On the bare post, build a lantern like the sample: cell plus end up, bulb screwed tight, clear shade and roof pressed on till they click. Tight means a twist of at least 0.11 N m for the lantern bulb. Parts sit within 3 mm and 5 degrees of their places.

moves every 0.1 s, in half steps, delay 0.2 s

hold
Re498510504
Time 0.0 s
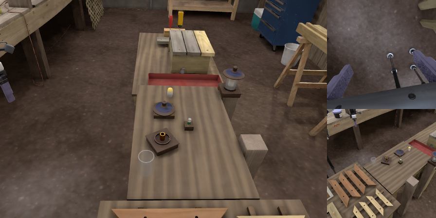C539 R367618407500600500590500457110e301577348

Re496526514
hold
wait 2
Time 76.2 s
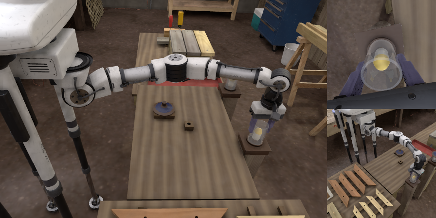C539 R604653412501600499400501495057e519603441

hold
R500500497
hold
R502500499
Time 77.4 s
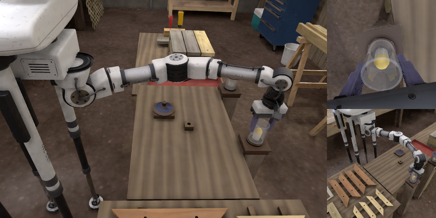C539 R604651411500600500400500495057e519602440

R501504504
R501510504
R501516502
R500522500e497504505
R499526498
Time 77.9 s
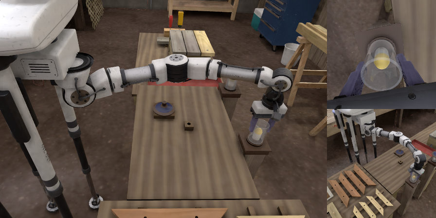C539 R604652412500600500400500495057e519603440

R500524500
R500530500
R500532500498500501500
hold
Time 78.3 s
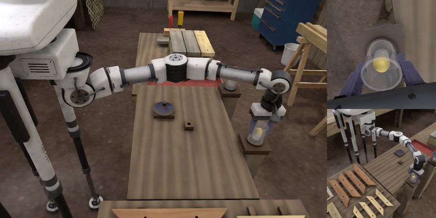C539 R604654412501600500400501495057e519603441

R501524502
R501518502
R501508502
R501498502
R501492502
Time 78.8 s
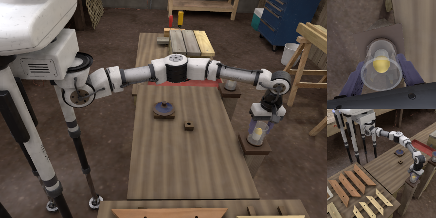C539 R604654412501600501400501495057e519603441

R500488500
hold
R499492498
R500496500
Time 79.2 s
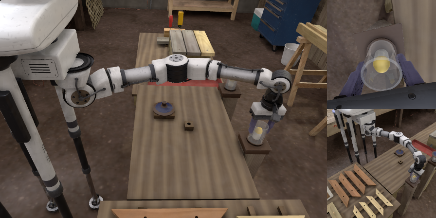C539 R604654412500600500400500495057e519603441

hold
hold
R500500500
R500504500
R500506500
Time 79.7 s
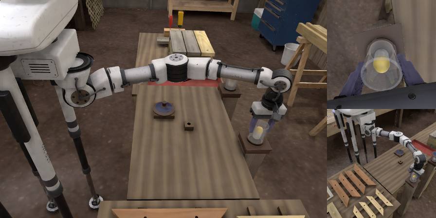C539 R604653412500600500400500495057e519603441

R500508500500500500518
hold
hold
hold
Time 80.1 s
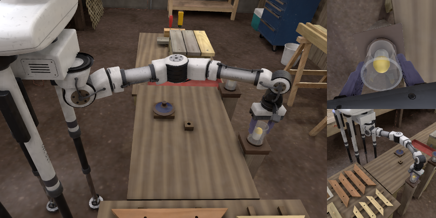C539 R604654412500600500400500495057e519603441

hold
hold
R500498500
R500488500
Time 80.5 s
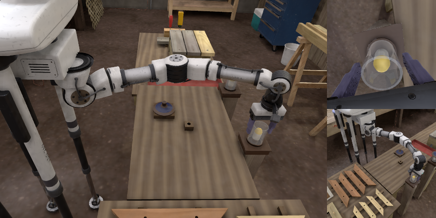C539 R604654412500600500400500495075e519603441

R500472500
R493448504
R484434509500500500473e487460516
R460444524
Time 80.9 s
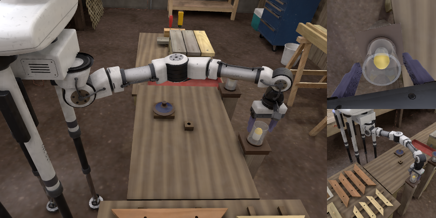C539 R604651412500600500400500495075e519602440

R436466539
R413488555
R401498560e430492622
R395508562500500500500
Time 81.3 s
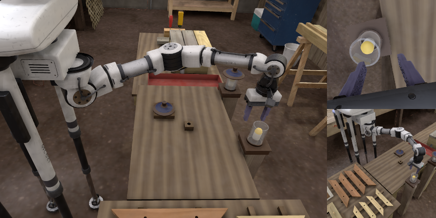C539 R594641417500600500400500495050e514596450

R397512561
R397516561
R395518562e412508588
R395518562498500501500e408508580
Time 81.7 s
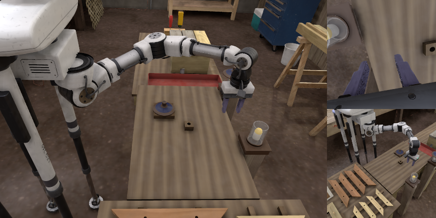C539 R574643429501600501400501495048e499595473

R395518562e400506574
R397520561e398510565
R397520561
R397520561
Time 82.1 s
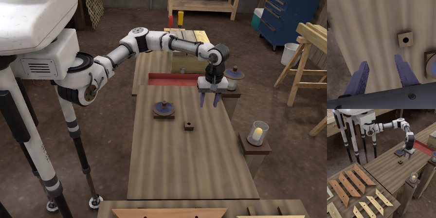C539 R553646441501600500400501495048e481597490

R395520562e388518545
R395520562e380516538
R397518561e378516530
R403518559e385518519
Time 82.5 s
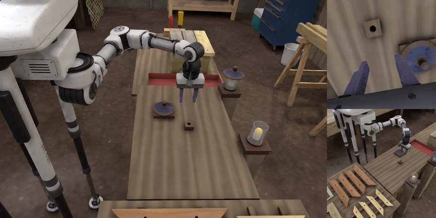C539 R532650453501600500400501495048e459600500

R413516552e394518511
R436514539e420514505
R458508525
R482504513
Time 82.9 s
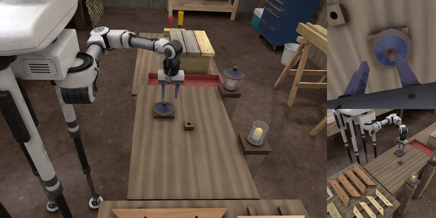C539 R513654464501600500400501495048e435604504

hold
R500500500
hold
hold
R500512500
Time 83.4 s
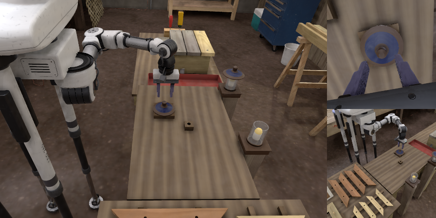C539 R510654466500600500400500495048e429605504

R499526498
R500546497
R500556497
R500552497
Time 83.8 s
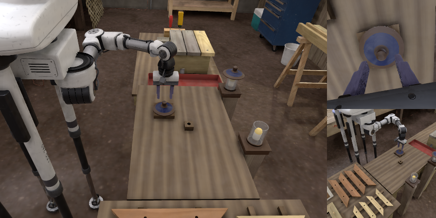C539 R510658466500600500400500495048e429606504

R499538498502500499460
R500520500502500499460e502502499
R500510500500500500460
R500502500500500500460
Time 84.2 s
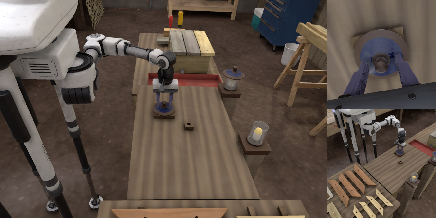C539 R510667465500600500400500495048e429612505

R500500500500500500470
hold
hold
hold
hold
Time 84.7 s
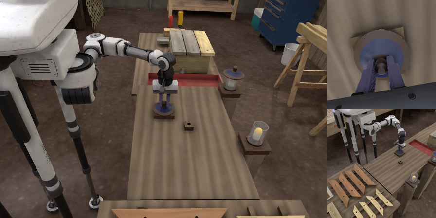C539 R510668465500600500400500495021e429611505

R500488500
R502472499
R509448495
R522434486
R551440470e566462497
R575454455e597464491
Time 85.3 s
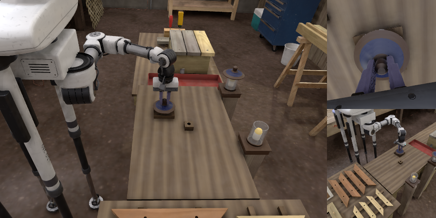C539 R510662465500600500400500495021e429609505

R593464445e615470484
R596466443e616472476
R597468441500502500500
R597468441
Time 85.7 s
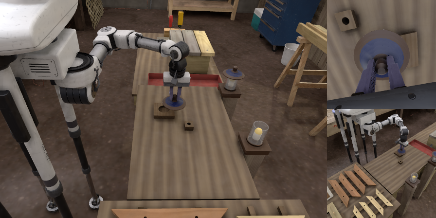C539 R523652457500600500400500495021e446602503

R600468442
R598468443e598476449
R597468441e591474444
R597468441500502497500e590480437
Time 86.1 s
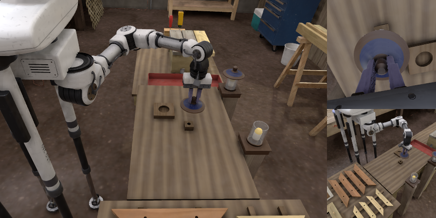C539 R543646446499600500400499496021e469598496

R597468441e588484431
R597470444e583484425
R598470443500500500500e581486416
R598470443e579488407
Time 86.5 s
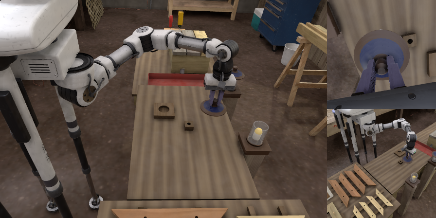C539 R563639435500600500400500497021e488594483

R598474443e577492399
R598476443e569490389
R595480446502502499500
R591484449
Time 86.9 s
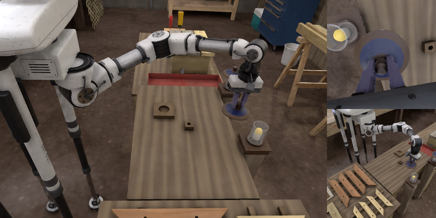C539 R583633423499600500400499497021e505591465

R570502462
R546520474
R525530489
R512530498
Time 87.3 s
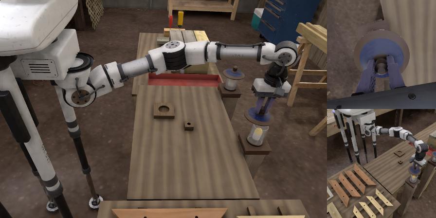C539 R600630413499600500400499498021e517591440

R503520500
hold
hold
hold
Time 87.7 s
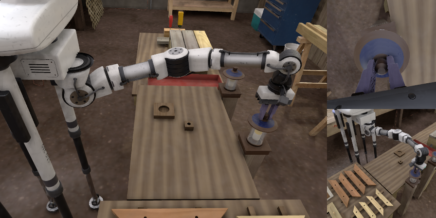C539 R604636411500600501400500497021e519594436

R501502502
R501506502
R501510502
R500512500
R500518500
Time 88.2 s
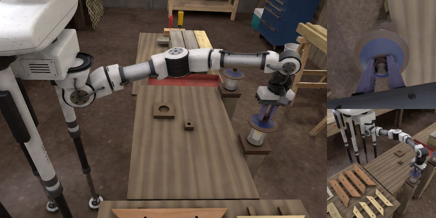C539 R604636411500600501400500497021e519594436

R500522500
R500522500
R500518500
R500520500498500501500
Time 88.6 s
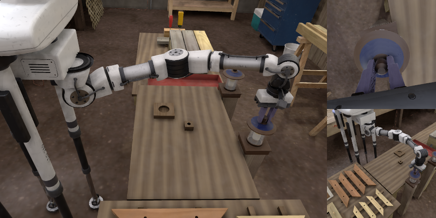C539 R604639411500600501400500498021e519596437

R500518500
R500512500
R500506500
R500496500
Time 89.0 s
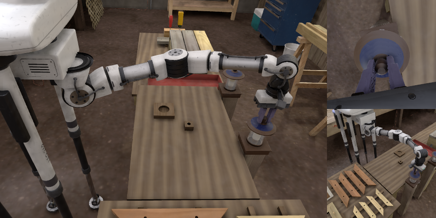C539 R604640411501600500400501498021e519597438

R500486500e499486493
R500480500
R500478500
R500486500
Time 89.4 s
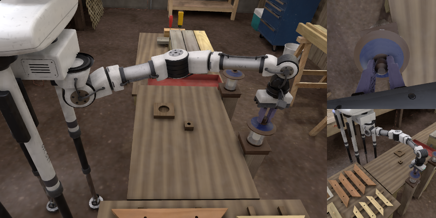C539 R604639412500600500400500498021e519596437

hold
hold
R499496498
hold
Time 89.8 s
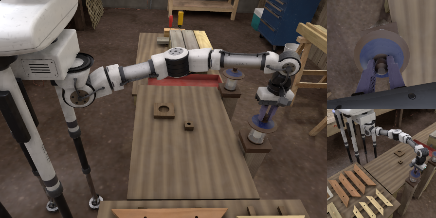C539 R604637412500600500400500498021e519594436

R500500500
R500506500
R500510500
R498512501
R498510501500500500519
hold
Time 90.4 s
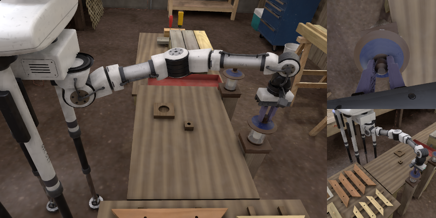C539 R604638411500600500400500498021e519595437

hold
hold
hold
hold
